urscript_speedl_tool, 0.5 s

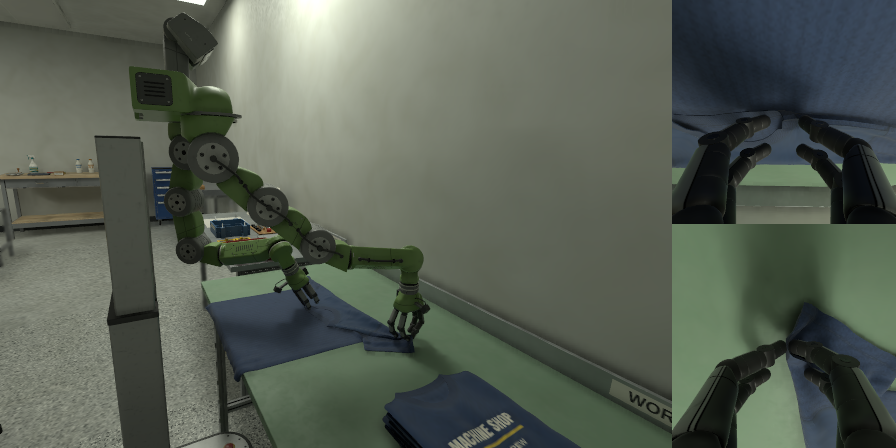R 246 585 1028, 5 100 3, -88 6 -48, 0, tips 18 -3 143, 18 13 145, -18 31 146, -18 -24 146. L -84 576 1228, 41 88 23, -49 0 87, 30, tips 19 23 147, 18 -23 147, -18 -22 146, -18 23 146. Base. Camera 1435, 1 22 98, 100 -3 0

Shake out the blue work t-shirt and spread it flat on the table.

speedl(in_tool([0.000, 0.000, 0.000, 0.00, 0.00, 0.00]), a=5) # right
rq_move(255) # right
set_thumb([0.000, 0.000, 0.000]) # right
set_index([0.000, 0.000, 0.000]) # right
set_middle([0.000, 0.000, 0.000]) # right
set_ring([0.000, 0.000, 0.000]) # right
speedl(in_tool([0.000, 0.001, 0.004, 0.00, 0.00, 0.00]), a=5) # left
rq_move(204) # left
set_thumb([0.000, -0.007, 0.000]) # left
set_index([0.000, 0.008, 0.001]) # left
set_middle([0.000, 0.005, 0.000]) # left
set_ring([0.000, -0.005, 0.000]) # left
set_base([0.000, 0.000, 0.000])
